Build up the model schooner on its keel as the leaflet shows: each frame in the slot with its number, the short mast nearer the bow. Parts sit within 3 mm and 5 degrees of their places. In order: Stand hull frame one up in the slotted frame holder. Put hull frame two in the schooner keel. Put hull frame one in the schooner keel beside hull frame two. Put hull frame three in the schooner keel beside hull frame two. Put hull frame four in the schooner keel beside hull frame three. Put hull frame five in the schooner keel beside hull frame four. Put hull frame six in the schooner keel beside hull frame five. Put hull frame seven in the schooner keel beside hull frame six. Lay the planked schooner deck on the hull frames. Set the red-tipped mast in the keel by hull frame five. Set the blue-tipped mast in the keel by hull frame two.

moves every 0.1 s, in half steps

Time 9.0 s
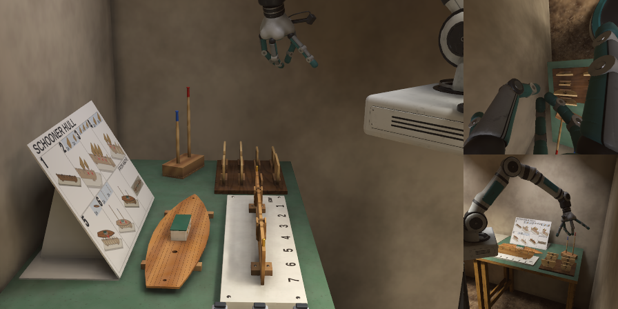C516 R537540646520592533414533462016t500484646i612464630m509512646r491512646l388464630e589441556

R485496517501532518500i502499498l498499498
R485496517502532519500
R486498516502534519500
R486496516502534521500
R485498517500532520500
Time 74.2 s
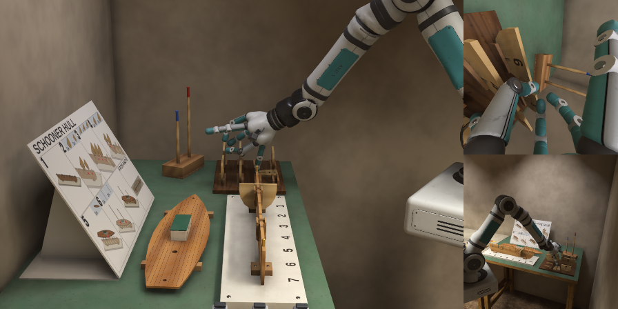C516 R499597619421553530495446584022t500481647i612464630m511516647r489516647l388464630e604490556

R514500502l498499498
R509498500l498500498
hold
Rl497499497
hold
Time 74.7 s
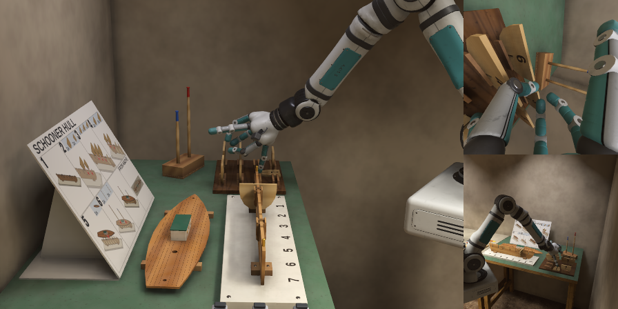C516 R501597619421553530495445584022t500481647i612464630m511516647r489516647l389464630e605490556

R504498500
R511498501l499499499
R517498501l499499499
R520500500
R522500501l498499498
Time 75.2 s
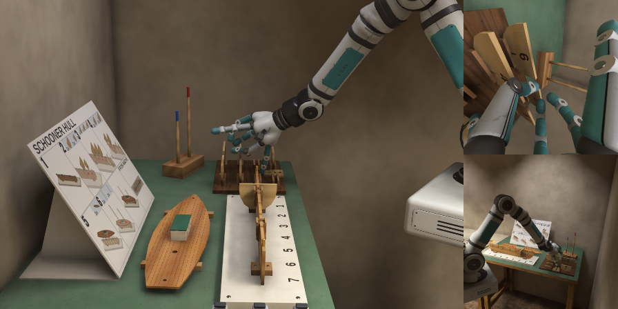C516 R503597619421553530495445584022t500481647i612464630m511516647r489516647l388464630e606489556

R522500501
R520500500
R515498500l497498497
R513498500
hold
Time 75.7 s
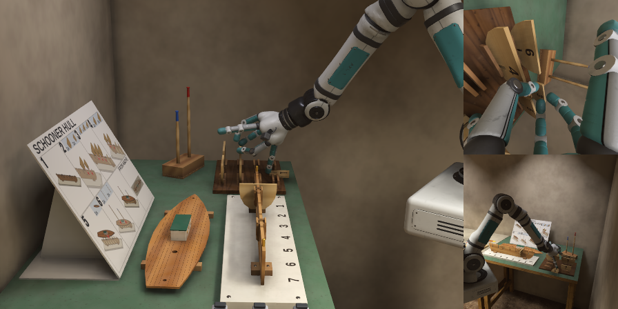C516 R507597619421553530495445584022t500481647i612464630m511516647r489516647l387463629e608488555

Rl498498498
hold
hold
R506484501498500504500l499499499
R517468501496500505500t500499500m501501500r499501500
R544464505491498509500t500495500m503504500r497504500
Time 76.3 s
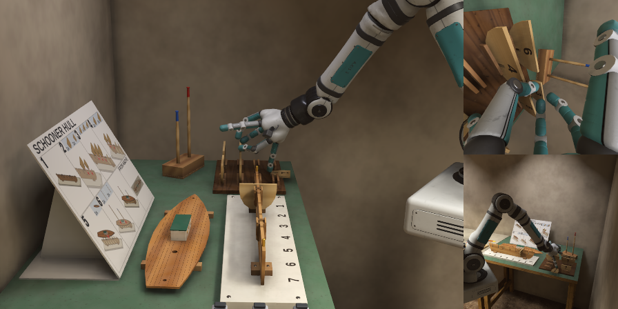C516 R509594619420552529495446584023t500481647i612464630m511516647r488516647l386462628e610486554

R570472506487496514500t500492500m505506500r495506500l501501501
R583480507484496517500t500490500m506508500r494508500
R585482506484496517500t500489500m507509500r493509500
R585488506484494517500t500489500m507510500r493510500
R583500505484494517500t500489500m508510500r493510500
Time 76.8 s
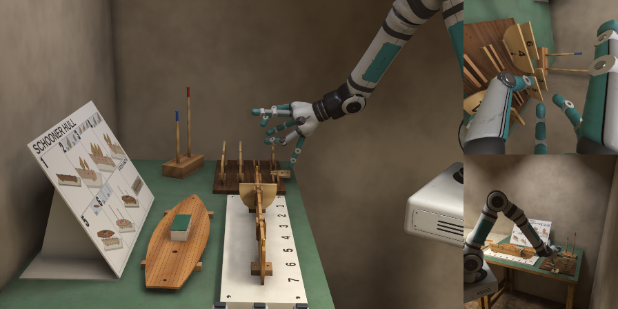C516 R529589621412544519499458591049t500467647i612464630m519526647r481526647l387463629e621483555

R573524505486496516500t500490500m506509500r494509500
R560546503488498512500m504506500
R545562503491498509500
R537568501493498506500
R528570502496498505500
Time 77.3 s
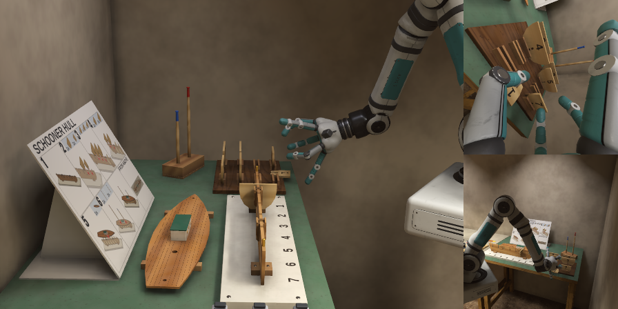C516 R544601621408536512500468595070t500457647i612464629m525535647r475535647l387463629e622489568

R523566502496498505500
R520560500
R518548499497500503500
R510528498
hold
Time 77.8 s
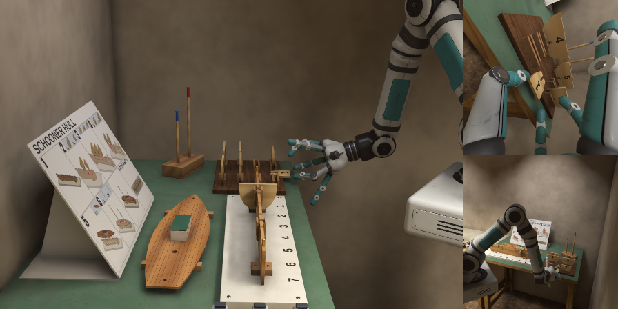C516 R548615622406534510500471596070t500457647i612464630m525535647r475535647l387463629e620499581

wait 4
R500498500
hold
hold
hold
R492502498
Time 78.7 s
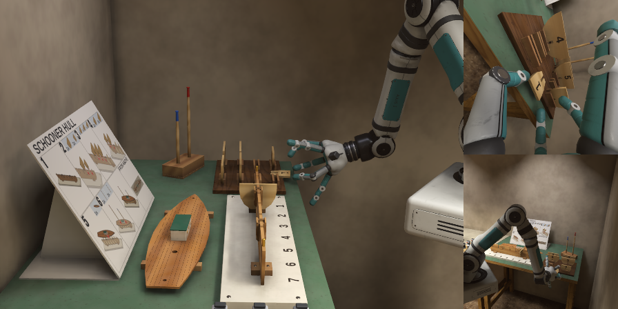C516 R548615622407534511500471596070t500457647i612464630m525535647r475535647l387463629e620499581

R485504500500498500500
R483506499
R485504500
R485502500
R487502500
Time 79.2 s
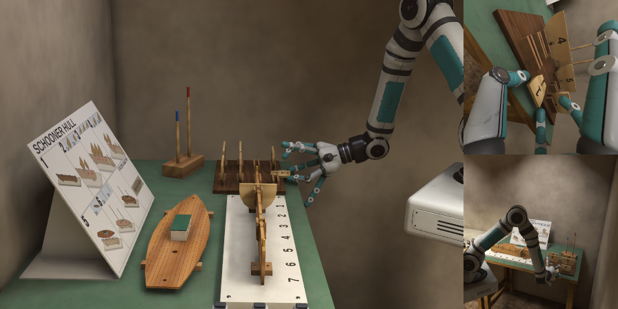C516 R544617622407534510499471596070t500457647i612464630m525535647r475535647l387463629e617500582

R491502500
hold
hold
Rt500502500m499498500r501499500
R503498499t500506500m497495500r503496500
hold
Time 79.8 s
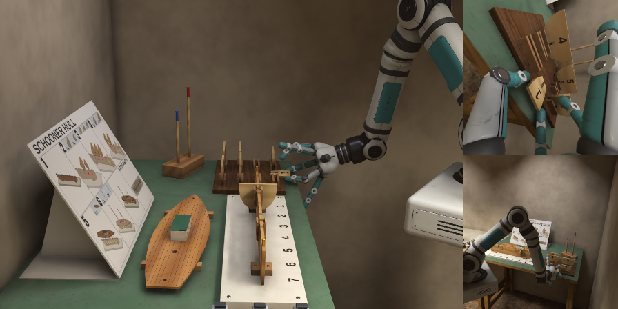C516 R542617622407534510499471596067t500459647i612464630m524533647r475534647l387463629e616501582

Rt500506500m497496500r503496500
Rt500505500m497496500r503496500
Rt500502500m499499500r501499500
Rt500505499i498500502m497496499r502497499l502501502
Rt500508497i495502505m496494498r504494498l506502505
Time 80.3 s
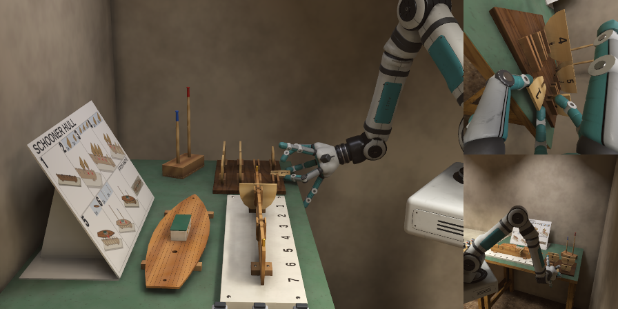C516 R542617622407534510499471596056t500465647i612464629m521529647r478530647l387463629e616501582

Rt500509497i494502505m495494498r505493498
Ri493502506l506502505
Rt500504498i494502505m499499499r503493498l506502505
Rt500502499i494502505m501501500r502494498l506502505
Rt500501500i498501502m502502501r501495499l506502504
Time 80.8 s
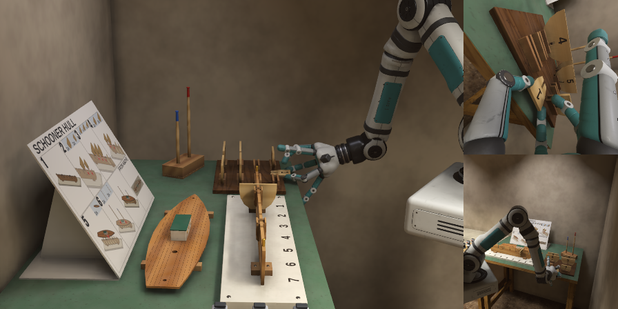C516 R542617622407534510499471596049t500468646i605466636m516523645r480531647l395466636e616501582

Rt500501500i501500499m502502501
R503496499i503499497l502501501
R501492498i504499497l499500499
R500490500i505498496m501501500r501497499l497499498
R498488499i506498495l496499497
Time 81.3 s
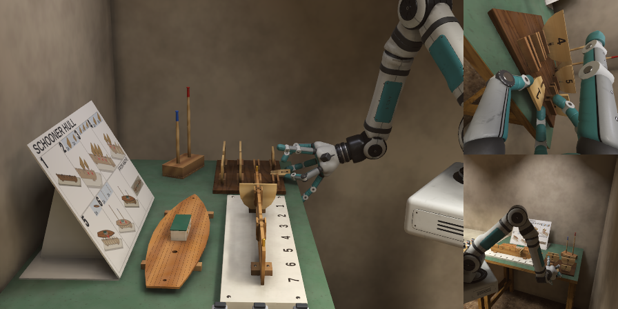C516 R542616622407534510499471596052t500466647i604466637m518525646r479530647l399467638e617500581

R496486500l496499497
R494488499l496499498
R496492498r502496499l498499499
Rt500503499m499499500r502495499l501500501
Ri502499498l501500501
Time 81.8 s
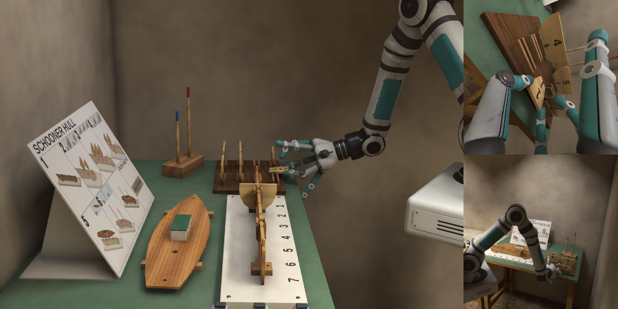C516 R541614622407534510499471596052t500466647i605466636m519525646r479530647l395466636e617499580

Ri501499499l502501501
R502496501r502496499l501500501
R500484500495506496500t500502500i503499498m501501501r501497499l499500499
R500472500491510491500t500501500i504499497l500500499
R499462497487512490500i504499497l496499497
R498458499486514487500i503499497m501501500r501498499l494498495
